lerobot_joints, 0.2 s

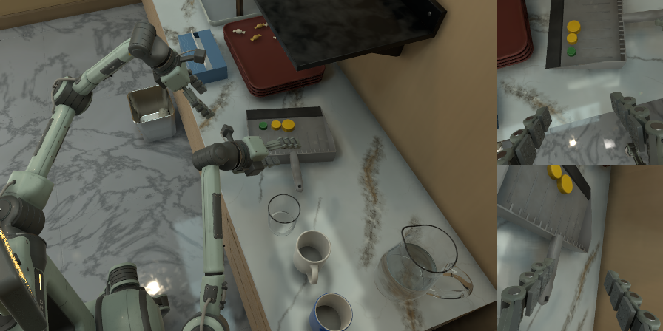R joints 98 -3 -73 70 -135 78 -18, 726 173 1001, 80 20 -57, 59 -11 80, 69. L joints 102 62 -59 93 -95 107 25, 579 374 1039, 46 -3 -89, -6 -100 0, 80. Torso joints 223. Camera 454 -320 1782, 19 52 -83, 94 -33 0
{"right_j1.pos": 97.6, "right_j2.pos": -2.5, "right_j3.pos": -72.9, "right_j4.pos": 70.3, "right_j5.pos": -135.4, "right_j6.pos": 78.0, "right_j7.pos": -17.9, "right_grip.pos": 59, "left_j1.pos": 102.3, "left_j2.pos": 62.2, "left_j3.pos": -59.0, "left_j4.pos": 93.0, "left_j5.pos": -94.6, "left_j6.pos": 106.8, "left_j7.pos": 25.3, "left_grip.pos": 69, "t1.pos": 222.8}

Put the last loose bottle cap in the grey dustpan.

{"right_j1.pos": 100.3, "right_j2.pos": -2.3, "right_j3.pos": -71.4, "right_j4.pos": 70.2, "right_j5.pos": -133.4, "right_j6.pos": 80.3, "right_j7.pos": -18.8, "right_grip.pos": 69, "left_j1.pos": 102.4, "left_j2.pos": 62.2, "left_j3.pos": -59.0, "left_j4.pos": 93.0, "left_j5.pos": -94.6, "left_j6.pos": 106.8, "left_j7.pos": 25.3, "left_grip.pos": 69, "t1.pos": 222.7}
